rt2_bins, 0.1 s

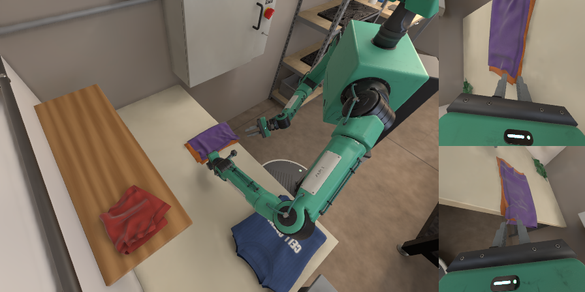R 417 12 834, 82 30 -48, 57 -39 72, 23. L 576 263 842, 52 -53 -67, -55 39 -74, 22. Base. Camera 405 824 1776, 13 -57 -81, -96 -29 5

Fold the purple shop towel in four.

0 128 128 128 128 128 128 201 128 129 128 128 128 128 204 128 125 130
